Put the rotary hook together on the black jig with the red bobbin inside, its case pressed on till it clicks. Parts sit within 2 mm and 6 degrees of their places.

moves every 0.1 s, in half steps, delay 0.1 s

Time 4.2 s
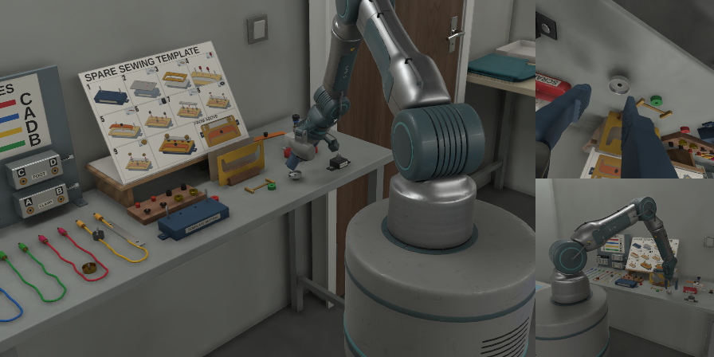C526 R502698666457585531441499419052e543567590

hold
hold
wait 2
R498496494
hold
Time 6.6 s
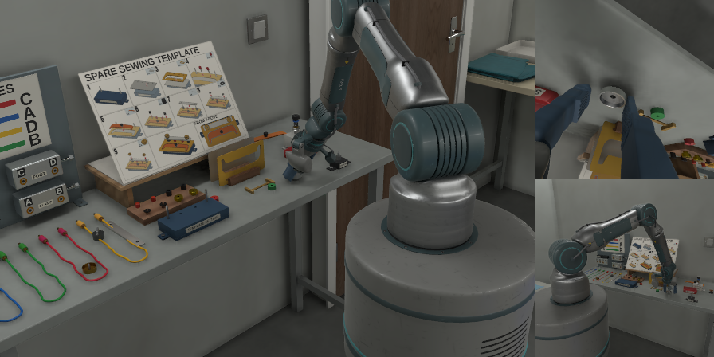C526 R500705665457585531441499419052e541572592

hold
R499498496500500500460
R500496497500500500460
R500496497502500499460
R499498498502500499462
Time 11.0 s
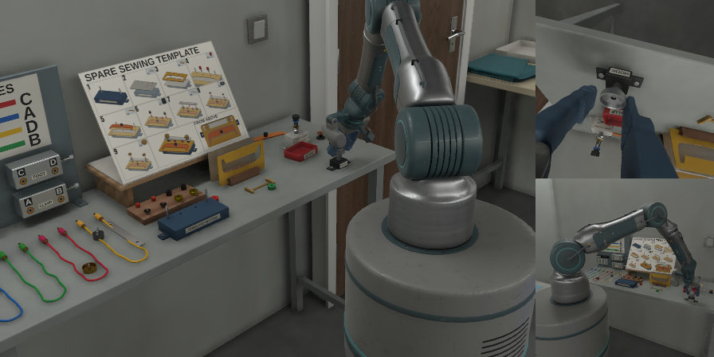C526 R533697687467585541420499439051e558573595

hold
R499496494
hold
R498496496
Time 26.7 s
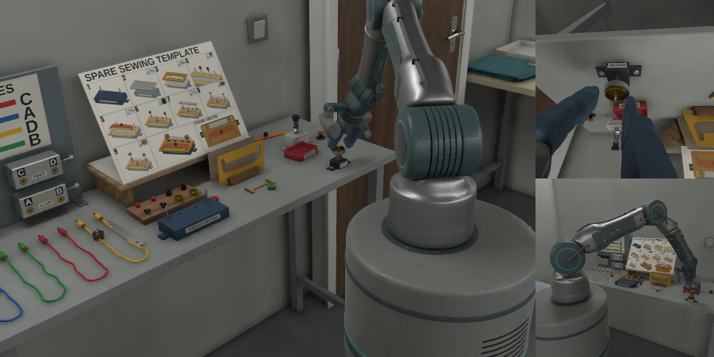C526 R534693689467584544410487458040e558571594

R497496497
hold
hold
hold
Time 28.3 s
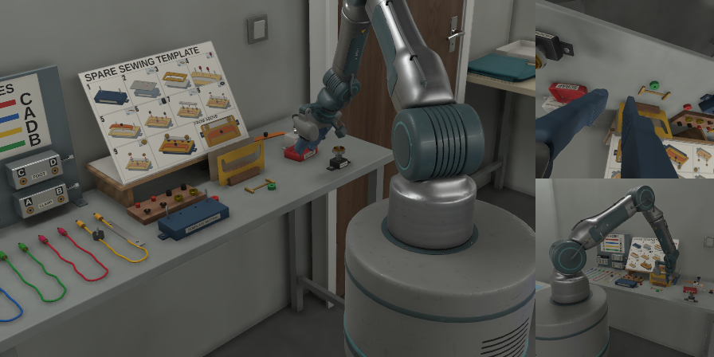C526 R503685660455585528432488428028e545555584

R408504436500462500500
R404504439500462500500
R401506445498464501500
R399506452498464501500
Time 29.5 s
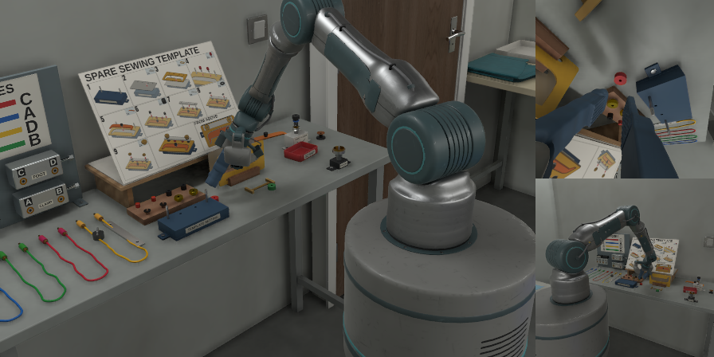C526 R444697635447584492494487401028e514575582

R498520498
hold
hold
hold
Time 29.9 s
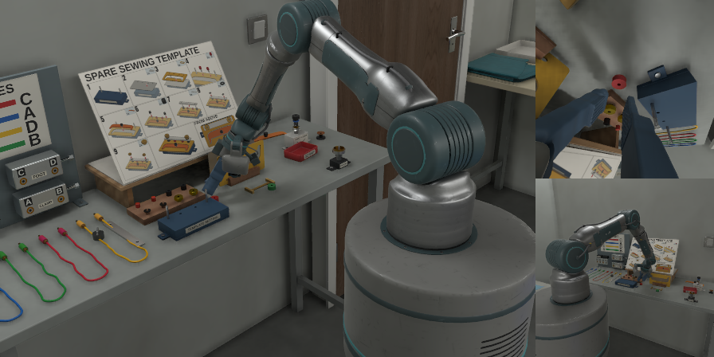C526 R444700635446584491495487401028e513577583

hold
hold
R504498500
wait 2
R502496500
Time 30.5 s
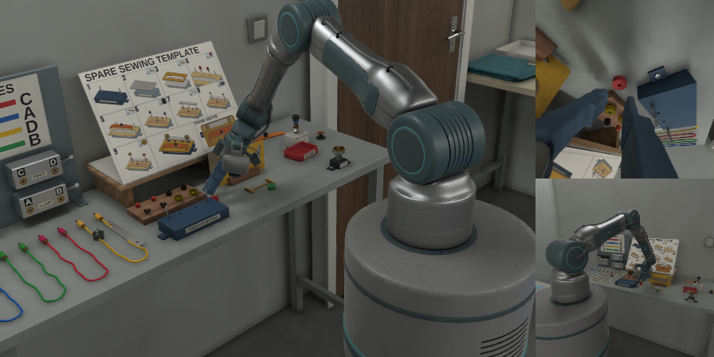C526 R444700635446584491495487401028e513577583

hold
hold
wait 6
R500514498
R500528496
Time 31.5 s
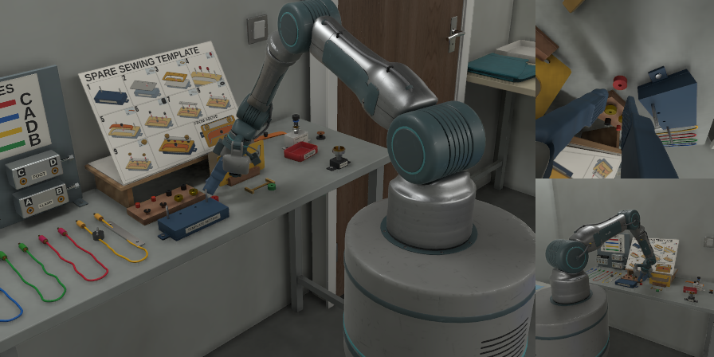C526 R444700635446584491495487401028e513578583

R500532496
R500522498502500500500
R502512498
hold
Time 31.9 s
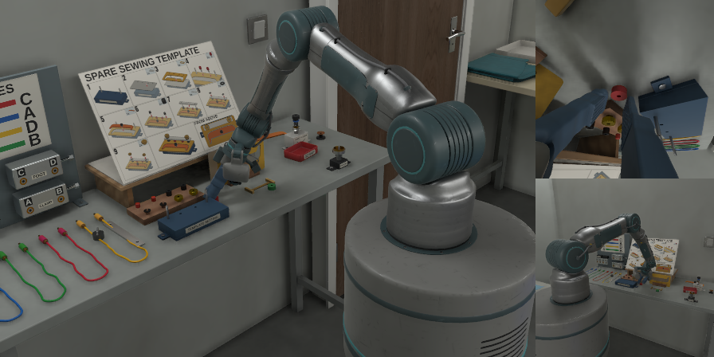C526 R444706635446584492495487401028e512583584

hold
R502496498500500500490
hold
hold
hold
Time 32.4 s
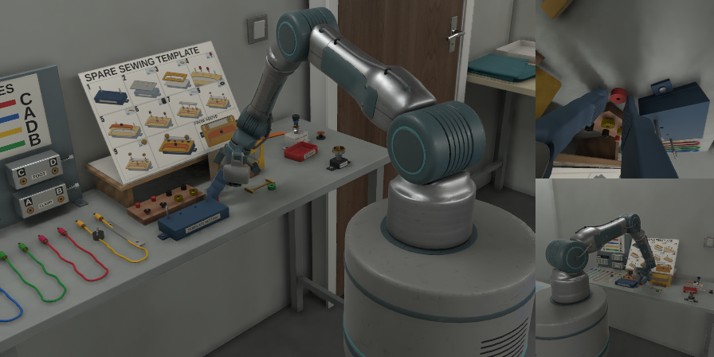C526 R444707635446584492495487401024e512583584

hold
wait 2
R500498498500500500490
hold
hold
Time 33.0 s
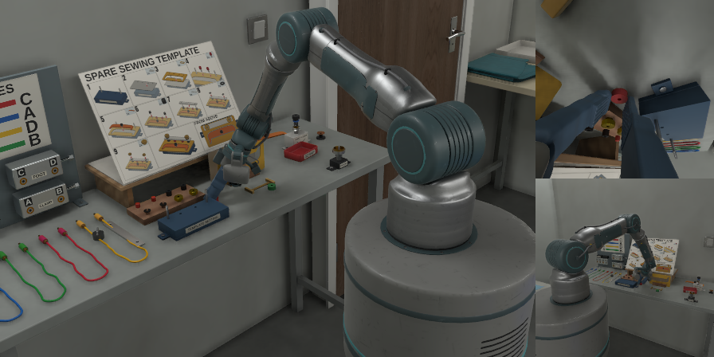C526 R444707635446584492495487401023e512583584

R502496498
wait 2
R502498498
hold
R502496498
R502484498
R506470502500502500500
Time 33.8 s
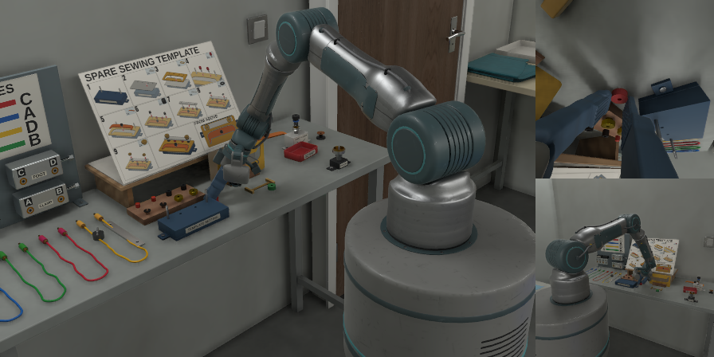C526 R444706635446584492495487401022e512582584

R523458512500506500500
R546456523500512498500
R570458540500522498500
R586464550500528498500
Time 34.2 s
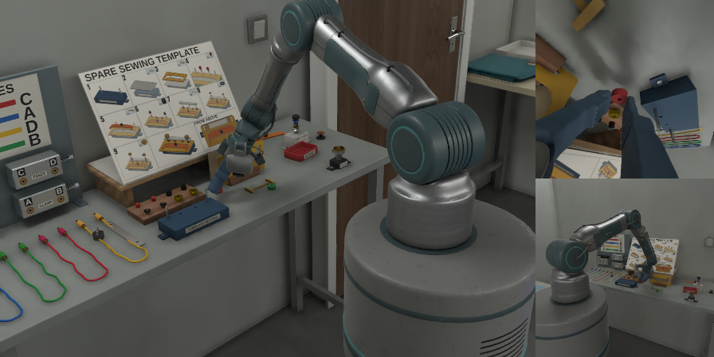C526 R450698639446584495488487402022e518573584

R594472555500532498500
R594478555500534498500
R595482556501534498500
R597484556501534497500
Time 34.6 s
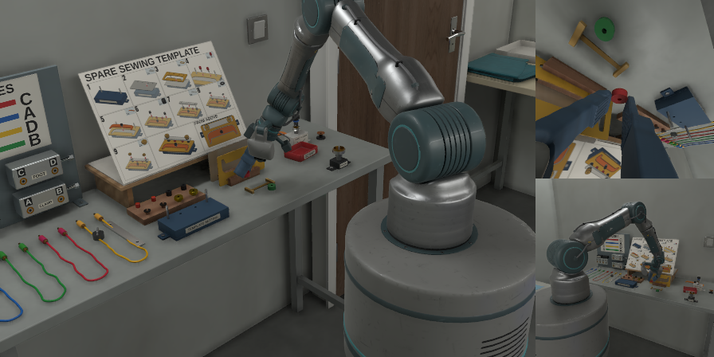C526 R470693651448585508465487407022e530567586

R596482556500536500500
R595482554500538500500
R596482554502538499500
R595482555502536499500
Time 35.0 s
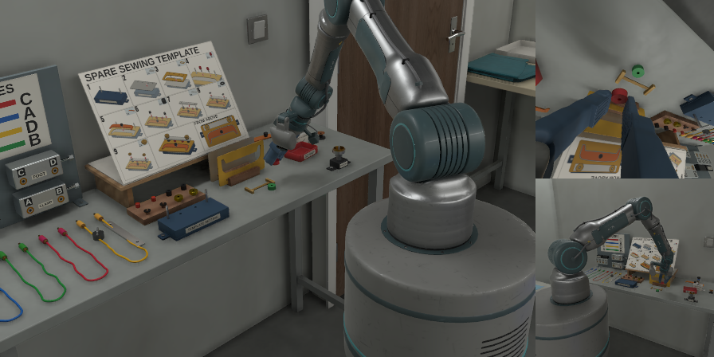C526 R491689664452585522441487420022e540564588

R597484555502536499500
R596484555501534499500
R594484555503534500500
R595484555502532501500
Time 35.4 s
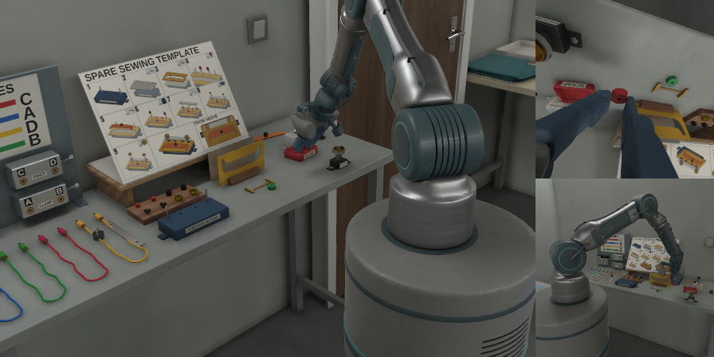C526 R512686677459585534423487438022e550563589

R593490552502530501500
R584496546502526501500
R562506533503518499500
R539512520501512498500
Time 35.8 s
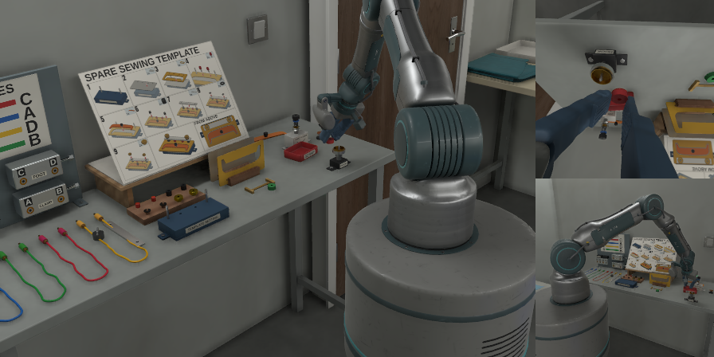C526 R531685688466584542412486455022e558566591

R516510508
hold
hold
R500496496
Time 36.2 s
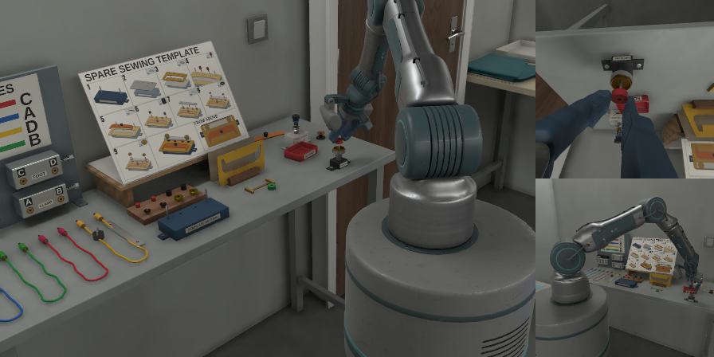C526 R535687690468584543410487459022e559568592

R500496496
hold
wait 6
R498496495
hold
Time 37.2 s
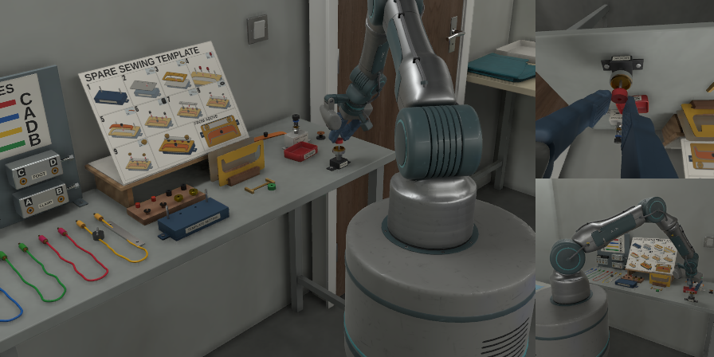C526 R535687690468584543410487458022e559567592

hold
hold
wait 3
R500506496501500503500
R500516496498500505500
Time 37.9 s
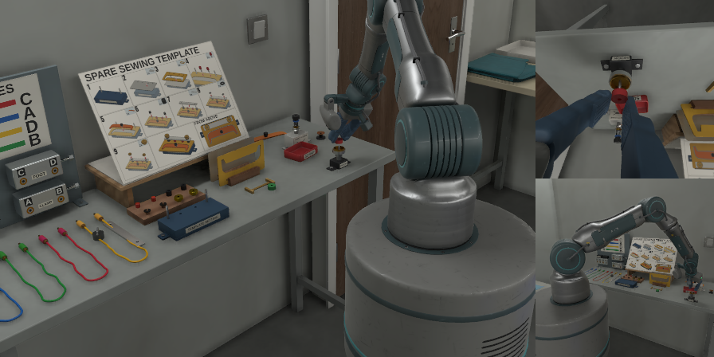C526 R535687690468584543410487458022e559568592

R501520498
R501518498
R500510496
hold
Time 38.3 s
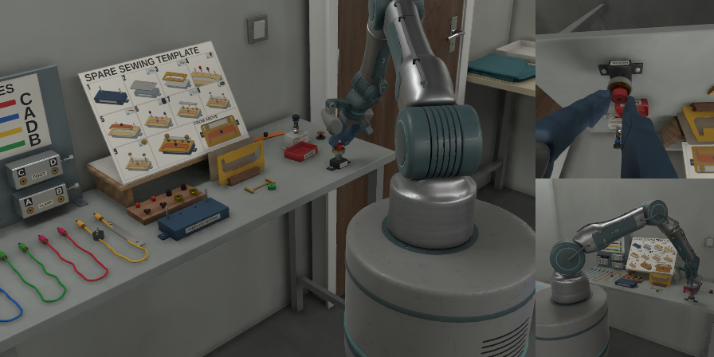C526 R535692690466584542410484459022e559571594

hold
hold
R499498497500500500510
R499498497500500500505
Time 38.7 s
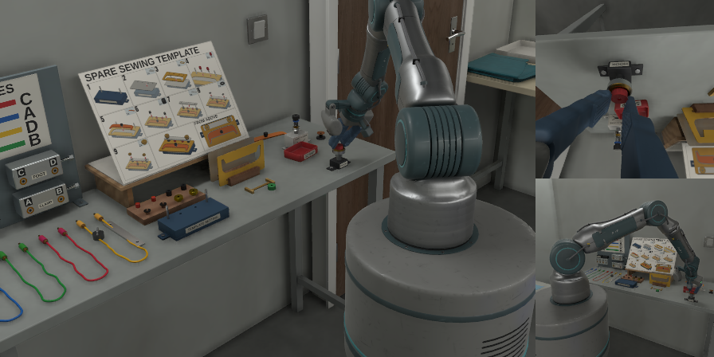C526 R535692690466584542410484459022e559571594

hold
hold
hold
hold
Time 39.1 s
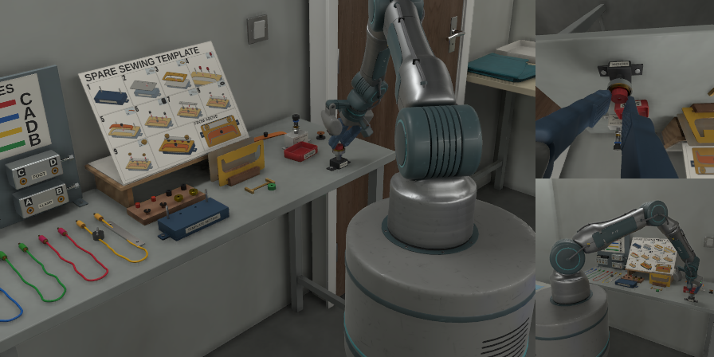C526 R535692690466584542410484459025e559571594

hold
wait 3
R497496497
hold
hold
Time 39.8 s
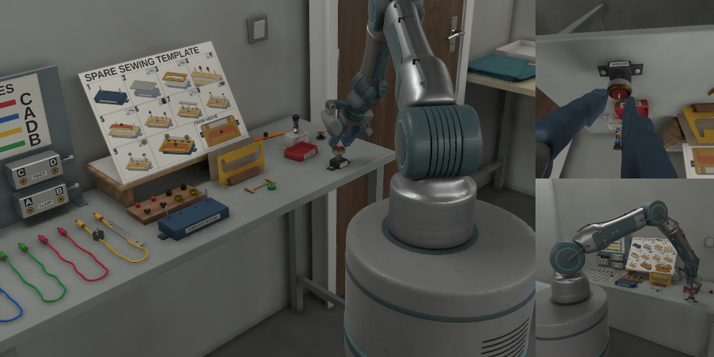C526 R535692690466584542410484459028e559571594

R500494496
R500484496
R498470495502500501508
R483458488502498501500
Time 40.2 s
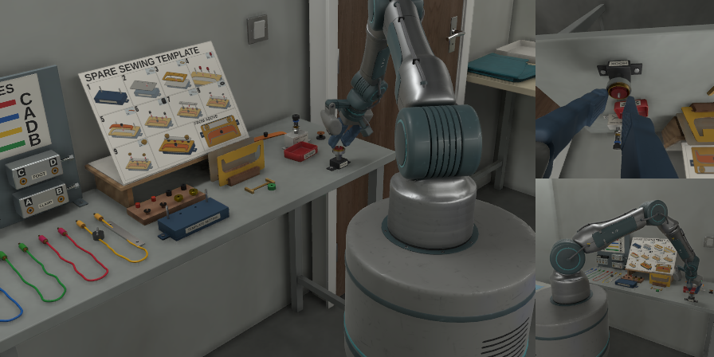C526 R534690690466584542410484459028e559569593

R466458477500494500500
R439466460498490499500
R417480446498486499500
R404490441499484497500
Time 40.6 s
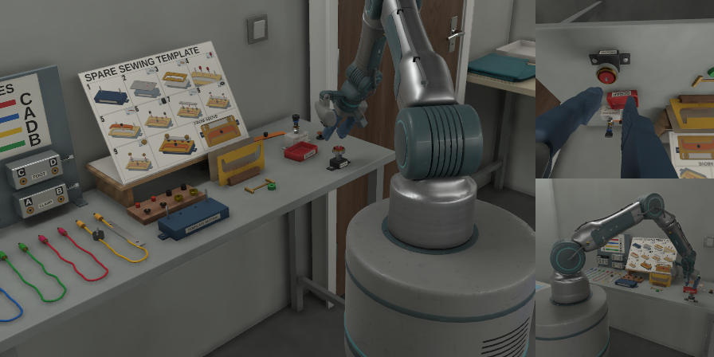C526 R525683684464584540413484454036e553561589

R403498439499484497500
R403504436498484499500
R404504438500484500500
R404504439500484500500
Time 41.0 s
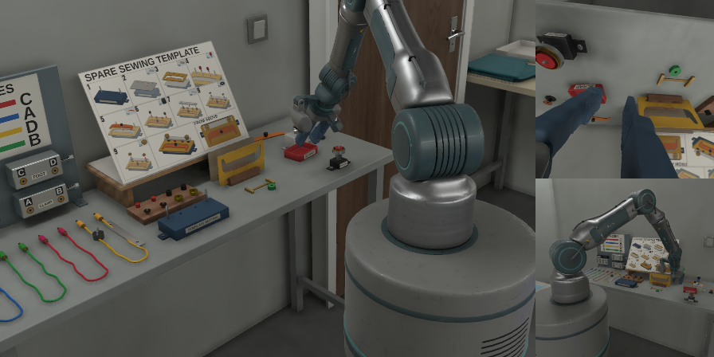C526 R504683671461585535418485444036e542558585

R403506437498482499500
R402506437498482499500
R404504438498482499500
R405504439498482499500
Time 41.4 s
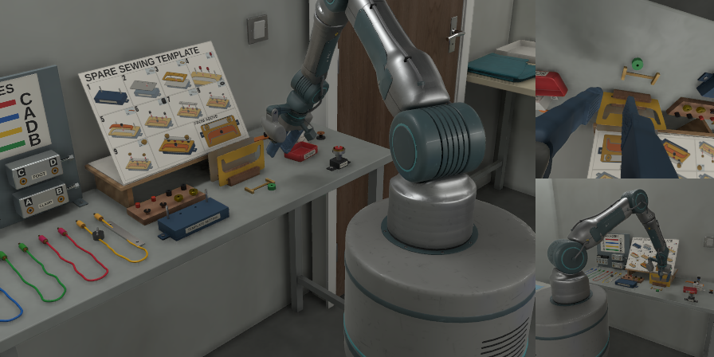C526 R483685659457585530426486434036e531557581

R404506439499482499500
R405506437499482499500
R406504439499482499500
R406504440500484500500
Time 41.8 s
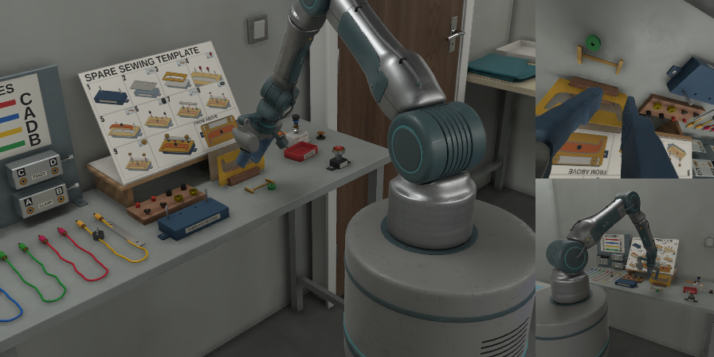C526 R462686646456587523435486425036e519558576

R405506439500484500500
R405506438499482498500
R405504439499482498500
R405504440499484498500
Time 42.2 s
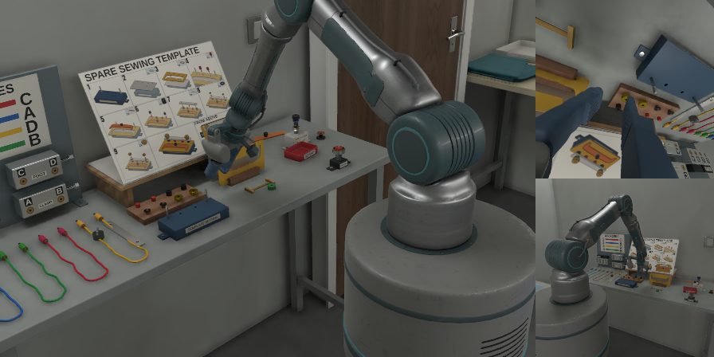C526 R441688633454587517445487418036e508561570

R405504440500484500500
R406504441500484500500
R407504440500484500500
R407504441499484498500
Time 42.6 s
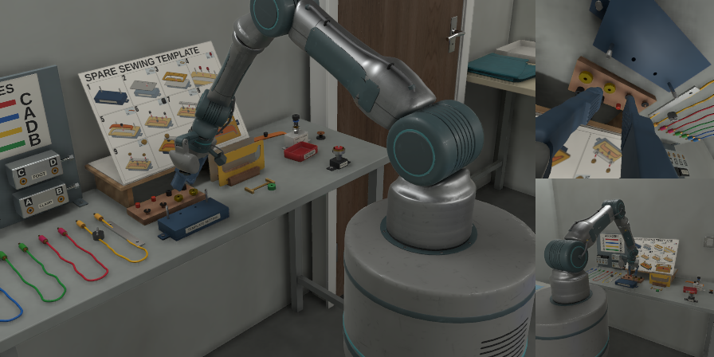C526 R420690620454588511455488412036e497566564

R408504441499484498500
R407504442500486500500
R407504440500486500500
R407506441500486500500
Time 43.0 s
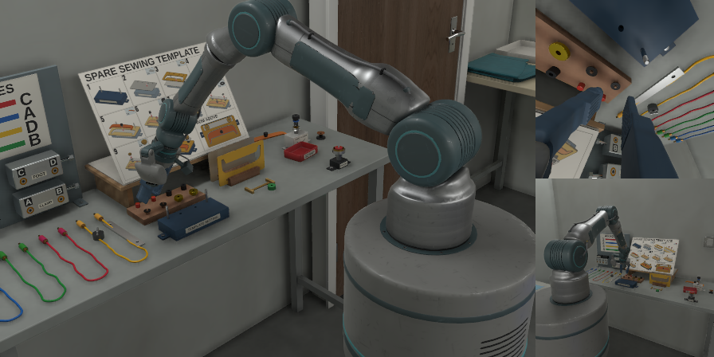C526 R400692607455589506464488407036e486575557

R408508442500486500500
R413512445501486502500
R421514449501488502500
R443518462501492502500
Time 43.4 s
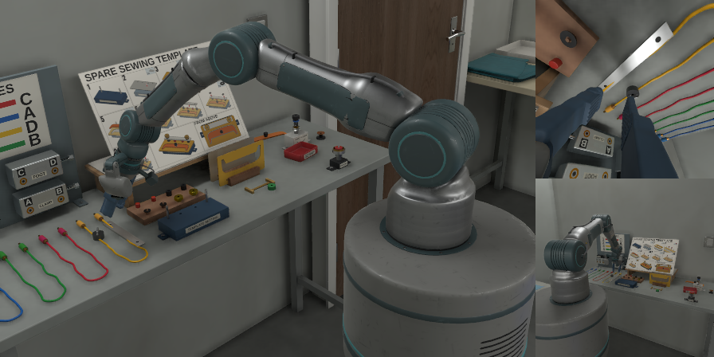C526 R380695595455589501474488404036e477588551

R467518476
R487510491499498502500
R498500499
hold
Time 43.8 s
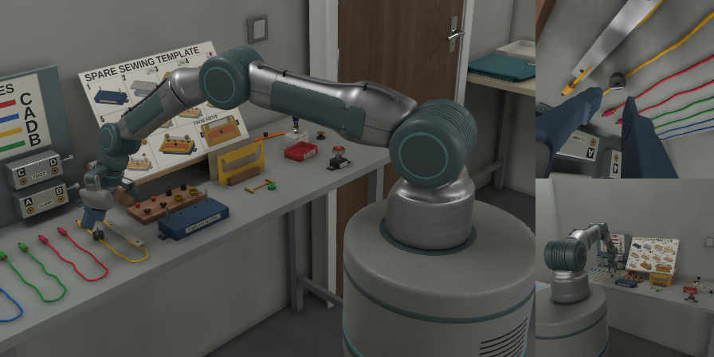C526 R373698591455589500477488403036e475594550

hold
hold
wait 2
R506496501
hold
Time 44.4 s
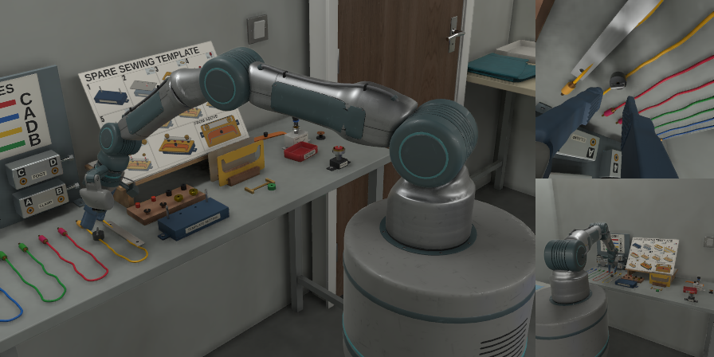C526 R373698591455589499477488403036e475594550

R506496501
hold
hold
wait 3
R503514497
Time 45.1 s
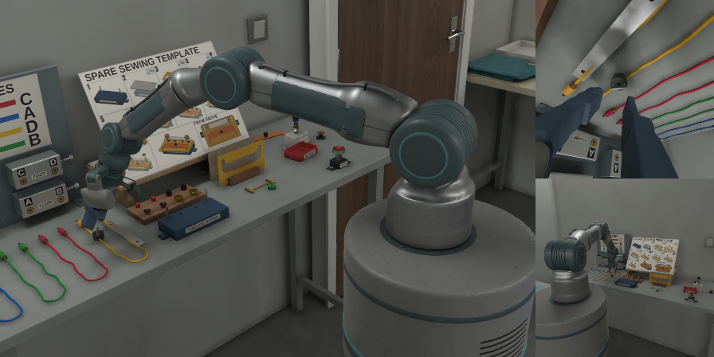C526 R373698591455589499477488403036e475594550

R503530497
R503536497
R502524500
R504512499
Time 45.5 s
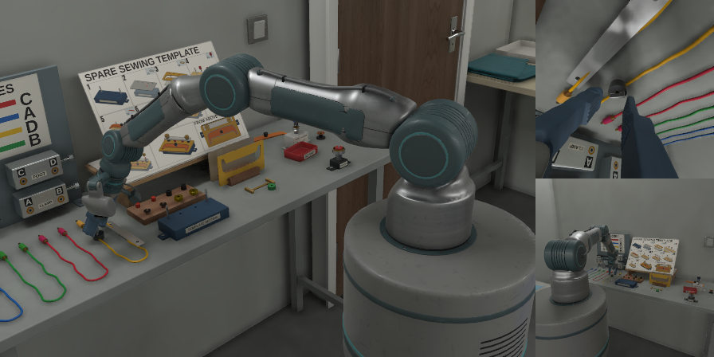C526 R373705591455589499477488403036e474599550

R504500499
hold
R504496499500500500485
hold
hold
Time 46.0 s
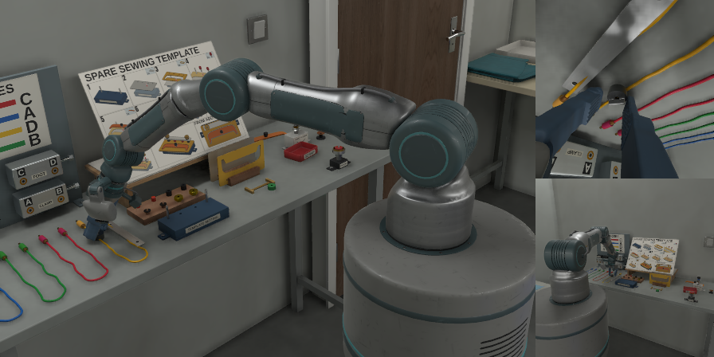C526 R373706591455589499477488403036e474600551

hold
hold
hold
hold
R503496497500500500490
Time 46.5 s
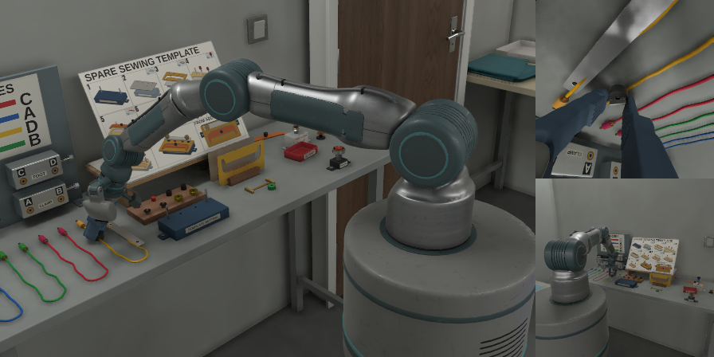C526 R373706591455589499477488403027e474600551

hold
hold
R504496499
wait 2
R504482499
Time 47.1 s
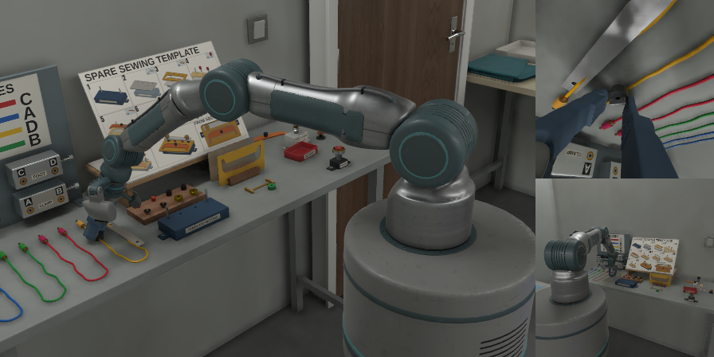C526 R373706591455589499477488403027e474600550

R504466499
R504460499
R504468499
R504480499
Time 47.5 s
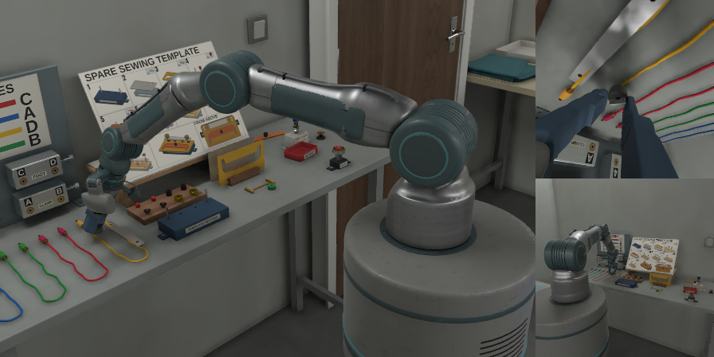C526 R373700591455589499477488403027e475595550

hold
hold
hold
R516480506500502500500
R535464518500506500500
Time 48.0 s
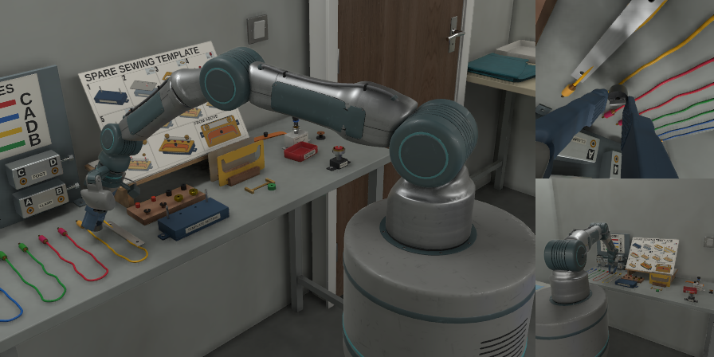C526 R374699591455589499477488403027e475592550

R562460536500510500500
R585468548500512500500
R595476556500514500500
R598484557499516498500
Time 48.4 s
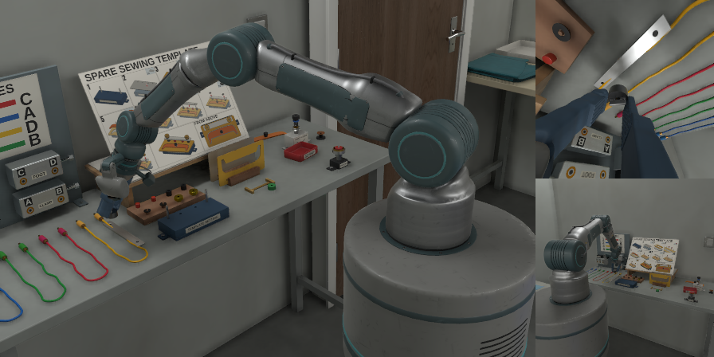C526 R387692600454589503470488405027e483577555

R600488557499518498500
R599488559500518500500
R600488558500518500500
R599490558501518497500
